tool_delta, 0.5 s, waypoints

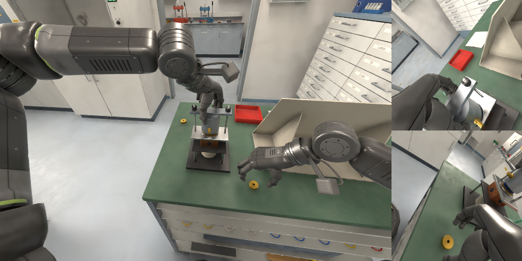R 177 416 239, 0 100 0, -93 0 37, 59, tips 16 10 124, 24 83 125, 6 84 125, -10 41 66, -21 40 59. L 39 263 370, 2 100 -2, -57 0 -82, 50, tips 15 -13 124, 24 -79 125, 6 -78 125, -10 -43 56, -22 -42 51. Base. Head 18 37. Camera 463, -2 66 75, 100 3 0

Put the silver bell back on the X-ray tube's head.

R500500500t500500500i500500500m500500500l500500500 L500499508500500500485t502470494i499515498m500514496r500499499l500500500
